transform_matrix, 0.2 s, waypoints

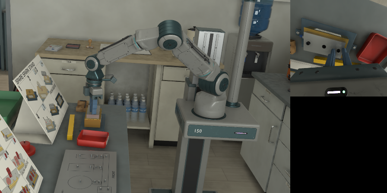R 120 -545 84, 0 0 -100, 93 36 0, 18. Base. Camera 1688 -458 734, -94 8 -34, 6 99 9
matrix: -0.362 0.932 -0.003 0.120 0.932 0.362 -0.002 -0.545 -0.001 -0.003 -1.000 0.084; gripper: 0.018
base: 0.000 0.000 0.000

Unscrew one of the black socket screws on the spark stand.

matrix: -0.299 0.954 -0.003 0.119 0.954 0.299 -0.002 -0.544 -0.001 -0.004 -1.000 0.080
